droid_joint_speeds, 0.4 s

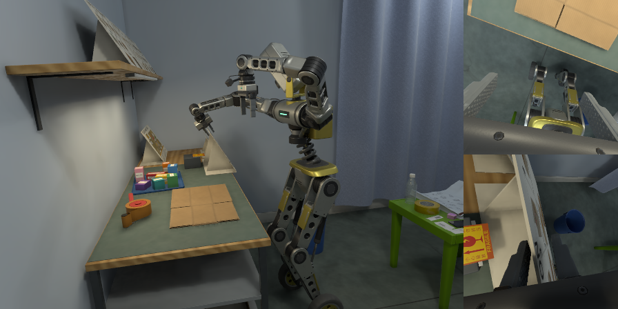R joints 119 61 -133 68 -93 110 -91, 375 -570 231, -50 -37 -78, -86 11 50, 29. L joints 146 40 -113 101 -47 98 -125, 364 175 417, 0 0 -100, 0 -100 0, 110. Torso joints 425. Base. Camera 799 1418 556, -27 -94 -23, -96 29 -6

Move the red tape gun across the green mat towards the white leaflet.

[0.00, -0.05, 0.01, -0.08, 0.02, 0.02, -0.06, 0.60, 0.00, 0.00, 0.00, 0.00, 0.00, 0.00, 0.00, 0.00, 0.000, 0.000, 0.000, 0.000]
